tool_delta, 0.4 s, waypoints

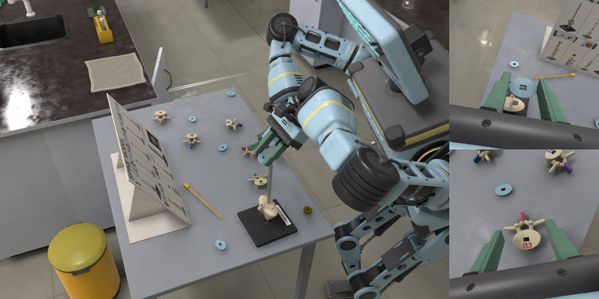R 89 993 1124, -57 74 36, 53 -1 85, 61. L 85 764 808, -62 74 -27, -41 -1 91, 39. Base. Camera 1057, -2 67 74, 100 2 0

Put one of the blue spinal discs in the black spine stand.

R500500500 L483495486499500501462
